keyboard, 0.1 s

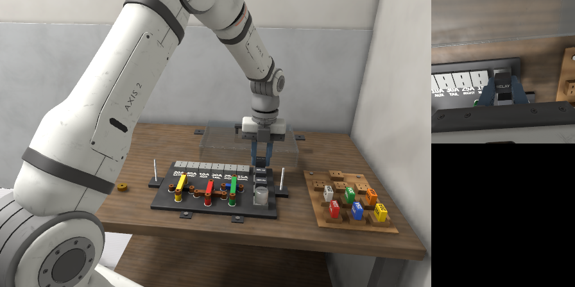R 130 407 747, 0 100 0, 99 0 -11, 27. Base. Camera 458, 0 43 90, 100 -1 0

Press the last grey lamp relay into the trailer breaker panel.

> f2 x26
